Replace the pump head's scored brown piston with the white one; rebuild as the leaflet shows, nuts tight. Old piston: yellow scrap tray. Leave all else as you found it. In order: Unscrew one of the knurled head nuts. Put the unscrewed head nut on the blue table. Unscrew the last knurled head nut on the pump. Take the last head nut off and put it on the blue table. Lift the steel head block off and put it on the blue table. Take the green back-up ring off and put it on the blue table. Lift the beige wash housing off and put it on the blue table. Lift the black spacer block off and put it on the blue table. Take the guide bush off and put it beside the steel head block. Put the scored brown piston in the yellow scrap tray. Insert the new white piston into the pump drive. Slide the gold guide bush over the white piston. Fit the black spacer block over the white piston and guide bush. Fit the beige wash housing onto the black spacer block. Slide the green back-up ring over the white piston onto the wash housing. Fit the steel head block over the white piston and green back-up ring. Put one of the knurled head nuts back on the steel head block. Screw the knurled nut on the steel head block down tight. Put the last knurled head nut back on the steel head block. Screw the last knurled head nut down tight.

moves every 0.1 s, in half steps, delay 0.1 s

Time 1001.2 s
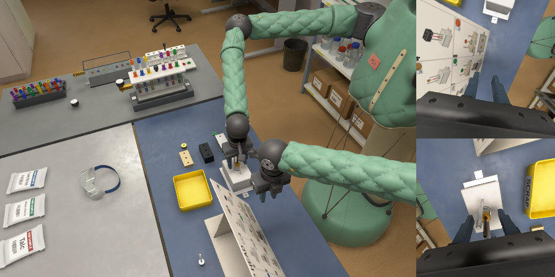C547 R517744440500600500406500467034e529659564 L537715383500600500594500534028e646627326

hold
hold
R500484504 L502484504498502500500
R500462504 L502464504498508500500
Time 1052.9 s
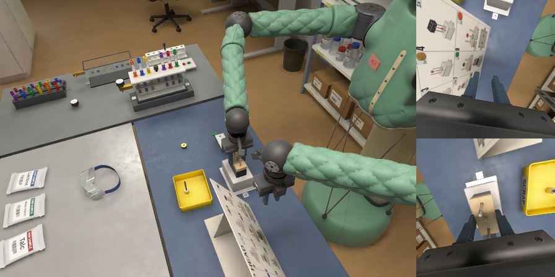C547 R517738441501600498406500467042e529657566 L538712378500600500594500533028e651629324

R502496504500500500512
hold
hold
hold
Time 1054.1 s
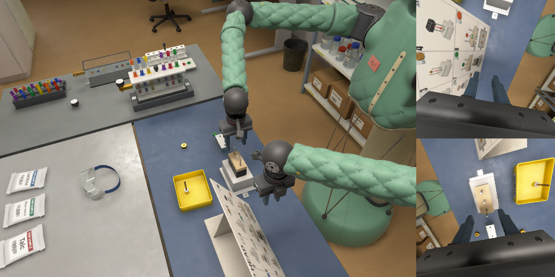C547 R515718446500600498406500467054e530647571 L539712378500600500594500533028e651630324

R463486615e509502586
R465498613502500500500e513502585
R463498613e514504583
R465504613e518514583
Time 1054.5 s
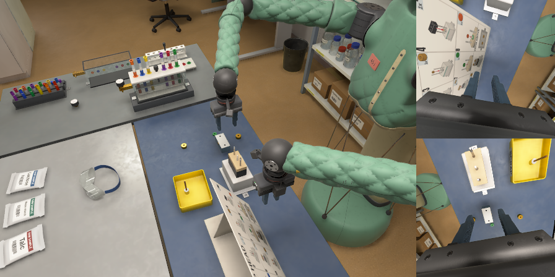C547 R507715468500600498406500467054e532645591 L538711379500600500594500533028e651629324

R464506611e520516581
R466522609e522524577
R466536603e519528565
R471562594e516542553
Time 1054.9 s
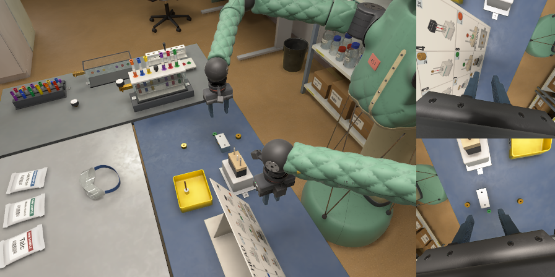C547 R499718490500600499406500467054e537647609 L538712378500600500594500533028e651629324

R476578576e511546535
R483598560502500502500e506552522
R487602539e501554508
R494606525
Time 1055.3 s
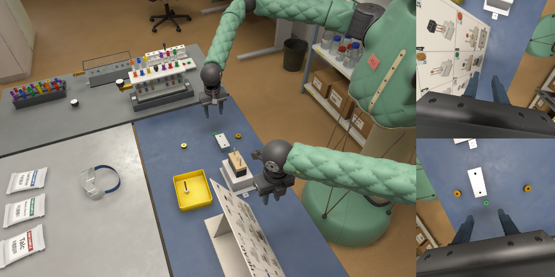C547 R494736505500600500406500467054e541655621 L538712378500600500594500533028e651629324

R497598514e493550485
R500574506 Le481502508
R502546502e492526481
R504528504 Le484516505
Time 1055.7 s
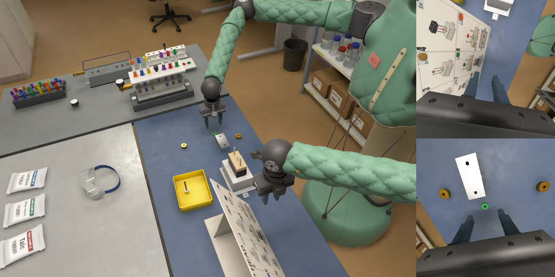C547 R493754507500600500406500467054e541663621 L538712379500600500594500533028e651628324

Re493500487
Le483514507
Re495502488
hold
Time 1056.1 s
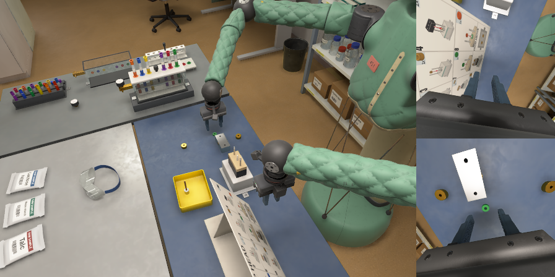C547 R494756507500600500406500467054e540665620 L538711378500600500594500533028e651631324

hold
hold
R502512502500500500481
R502530502
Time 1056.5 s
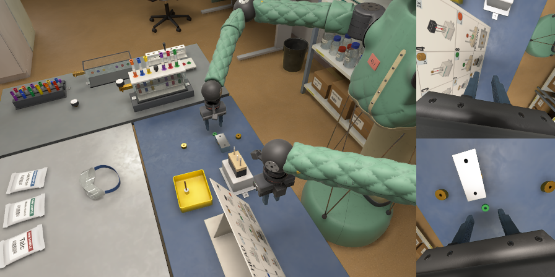C547 R494757507500600500406500467054e540666620 L538712378500600500594500533028e651629324

R502544502
R500546502
R502538502e492522481
R502526502
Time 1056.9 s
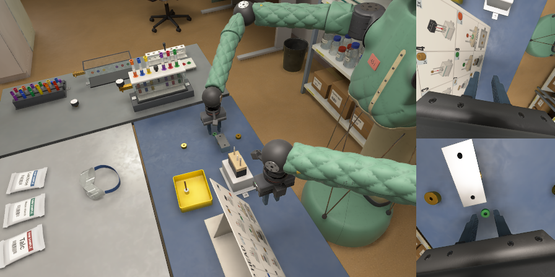C547 R494765507500600500406500467035e540670619 L538712378500600500594500533028e651629324

hold
hold
R500496502
hold
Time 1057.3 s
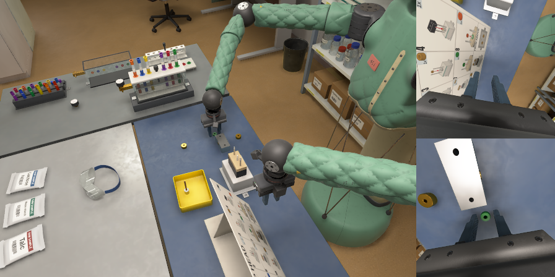C547 R494768507500600500406500467035e540671618 L538712378500600500594500533028e651629324

hold
hold
R502498502500500500482
hold
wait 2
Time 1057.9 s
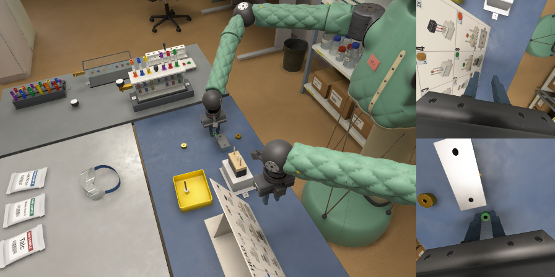C547 R494768507500600500406500467021e540671618 L538712378500600500594500533028e651629324

R502490502
R502474502500500500496
R500450502
R500426502
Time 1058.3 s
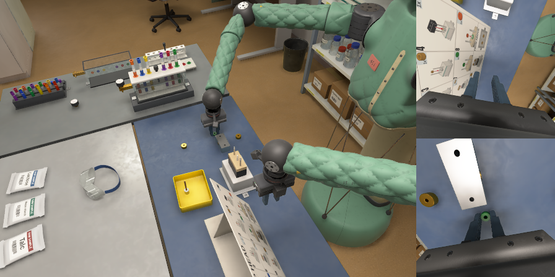C547 R494766507500600500406500467020e540670619 L538712378500600500594500533028e651629324

R502406502e500462500
R504394500e500454498 Le480502506
R506386494e497452492
R509392485e495462486 Le482514505
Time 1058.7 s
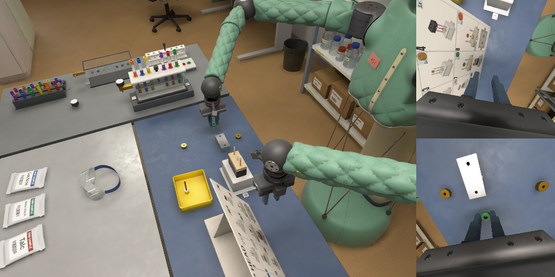C547 R493748507500600500406500467020e541661621 L538711378499600500594501533028e651628324

R510388469e490458473
R515396455e485458459
R525416440e480470445
R528424424e475474432
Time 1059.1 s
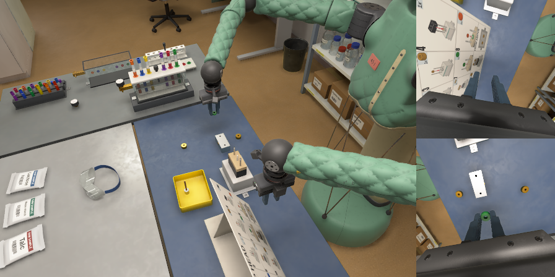C547 R496727501500600500406500467020e540652618 L538712378500600500594500533028e651629324

R533444409e472480418
R536464401e471488408
R536480397e472496402
R536488397e474500400
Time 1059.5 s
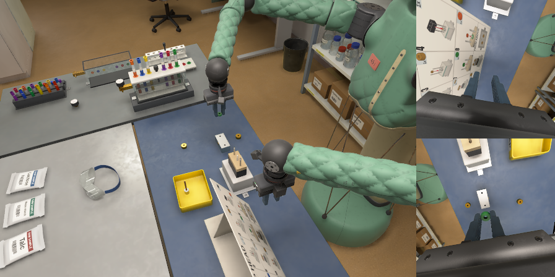C547 R502715483500600500406500467020e536646605 L539712378500600500594500533028e651630324

R538498399e476506398
R538498399e480508397
R538500397e482510391
R538506401e486516393
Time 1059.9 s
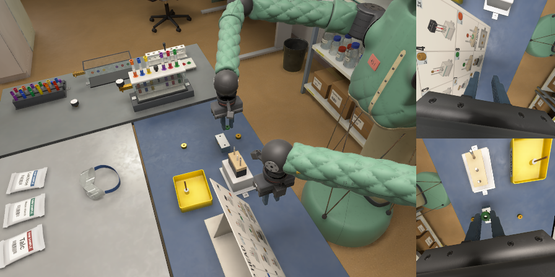C547 R509714461500600500406500467020e531644586 L538711378500600500594500533028e651629324

R531516413e491518404
R525540434e494532422
R517550457e496538444
R509550483e496538468
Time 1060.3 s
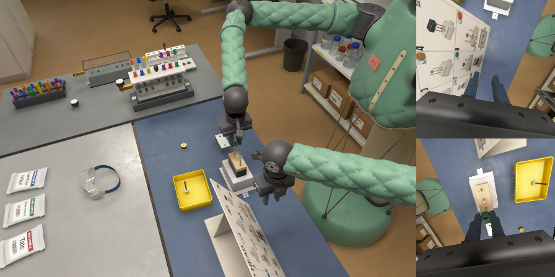C547 R516719443500600501406500467020e530647568 L539712378500600500594500533028e651629324

R504534500
R500514504
hold
hold
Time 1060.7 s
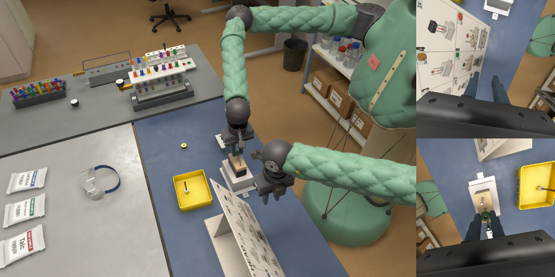C547 R516727440500600500406500467020e529651565 L538712379500600500594500533028e651629324

R502496502
R502500504
R502508506
R502514504
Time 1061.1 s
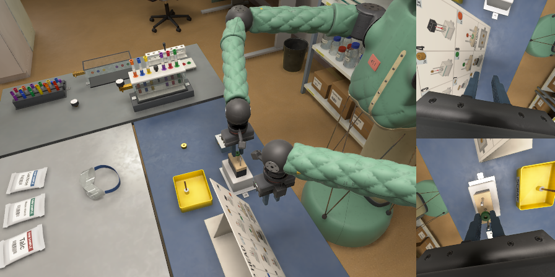C547 R517727440500600500406500467020e529651565 L538712378500600500594500533028e651629324

R502516504
R502520502
R502524502
R502526502
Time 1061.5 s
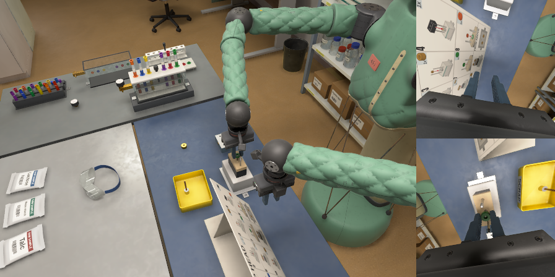C547 R517731441500600500406500467020e529653565 L538712378500600500594500533028e651629324

R502522504
R502514504
hold
hold
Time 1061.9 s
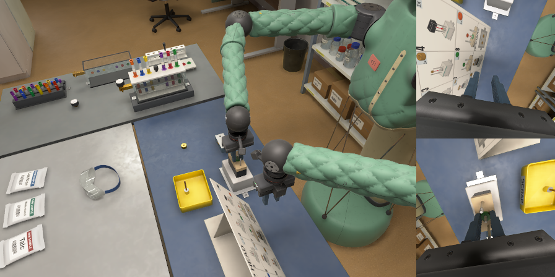C547 R517736441500600500406500467020e529656565 L538712378500600500594500533028e651629324

R502498502500500500537
hold
hold
hold
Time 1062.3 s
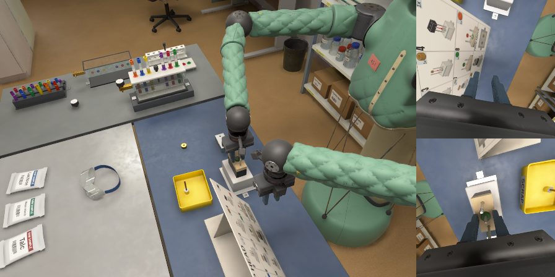C547 R517736441500600500406500467053e529656565 L538712378500600500594500533028e651629324

R502492502
R502472502e501490490
R500448504e501478492 Le482502505
R499418508e502468500
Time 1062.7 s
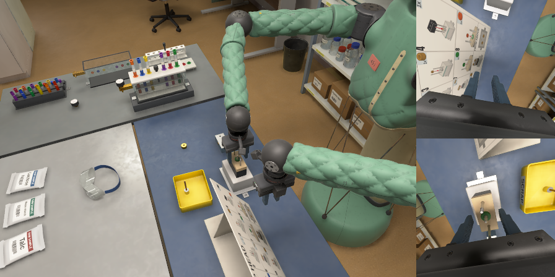C547 R517734441500600500406500467057e529655565 L538712378500600500594500533028e651629324

R496400520e503460512
R488420555e505468542
R477446588e506484572
R470480611e507504588
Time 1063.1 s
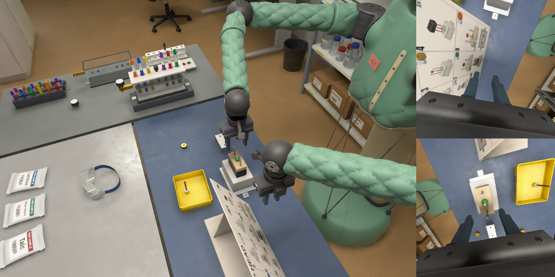C547 R515717448500600500406500467057e530645576 L538712378500600500594500533028e650629324

R469496615e511508591
R469516613e513520587
R470530607e514528579
R475552594e511536567
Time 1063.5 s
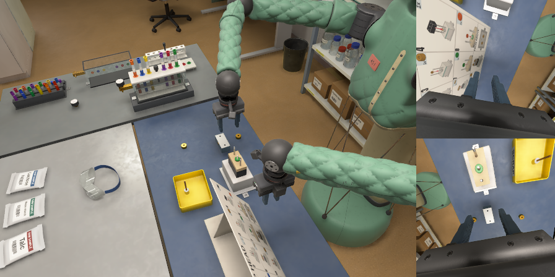C547 R509717468500600500406500467057e532646592 L538712379500600500594500533028e651629324

R479574586e510546557
R483588566e507548538
R488608551
R492604529
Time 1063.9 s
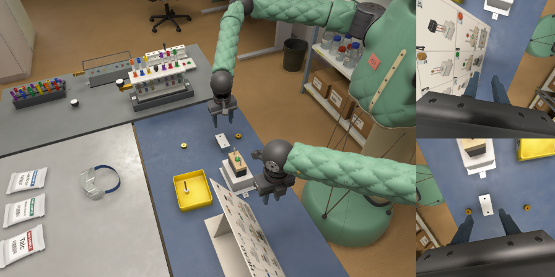C547 R504731485500600500406500467057e535653606 L539712378500600500594500533028e651629324

R497606518e495556492
R501584508
R502558504
R502526504
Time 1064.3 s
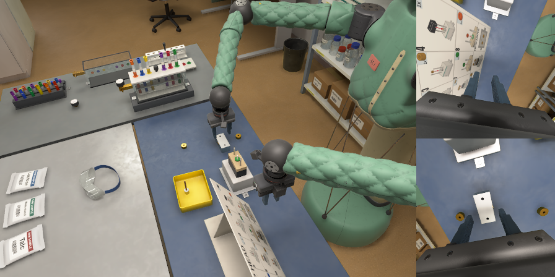C547 R503752489500600500406500467057e535663607 L538712378500600500594500533028e651629324

R502508504
hold
hold
R502512502
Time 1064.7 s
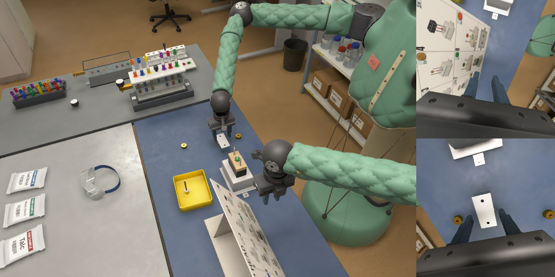C547 R503756489500600500406500467057e535665607 L538712378500600500594500533028e651629324

R502526502
R502536502
R500536502
R502532504e497520484
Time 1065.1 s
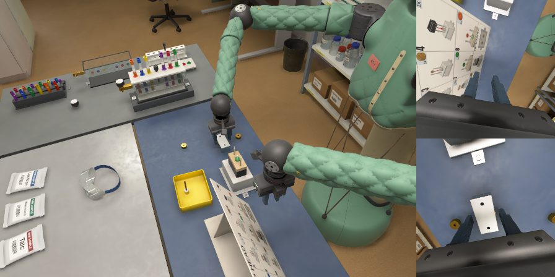C547 R503761489500600500406500467057e535668606 L538712378500600500594500533028e651629324

R502522504
R502508502
R502504502
hold
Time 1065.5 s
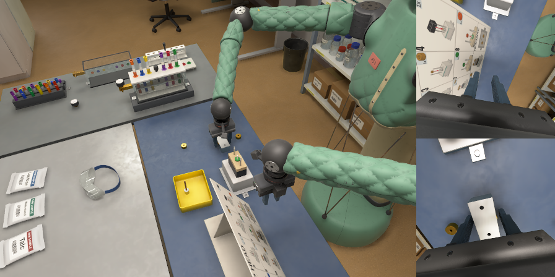C547 R503766489500600500406500467057e535670605 L538712378500600500594500533028e651628324

hold
R500496502500500500475
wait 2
R502498502
R502496502
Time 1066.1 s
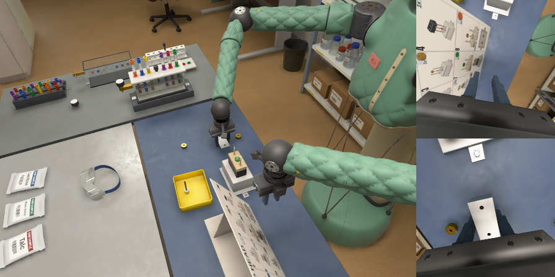C547 R503766489500600500406500467043e535670605 L538712378500600500594500533028e651628324

R502484502
R502466502
R502434502
R502408502e498462500
R502384500e500454502 Le481504508
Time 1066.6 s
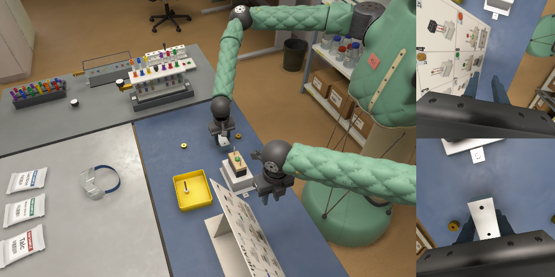C547 R503761489500600500406500467043e535668606 L538712378500600500594500533028e651628324

R502376496e500450500
R501370490e497452490
R509386481e494458478
R511390465e491458467
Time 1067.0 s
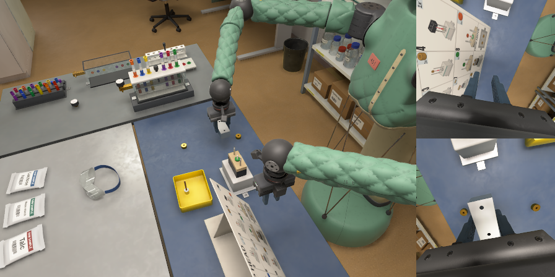C547 R503739488500600500406500467043e536657608 L539712378500600500594500533028e651628324

R516398449498500500500e488458451
R519408432e485462437
R524426420e482472421
R529444407e478488403
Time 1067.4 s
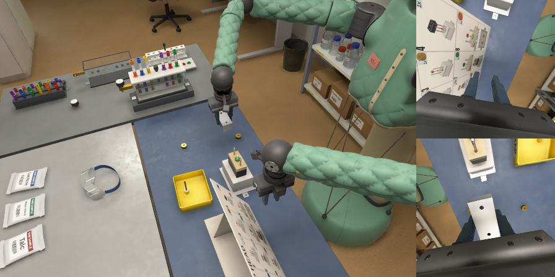C547 R506718476500600500406500467043e533646597 L538712378500600500594500533028e651628324

R530462401e480494397
R530480399e482500391
R530490401e486506393
R529504407e490510396
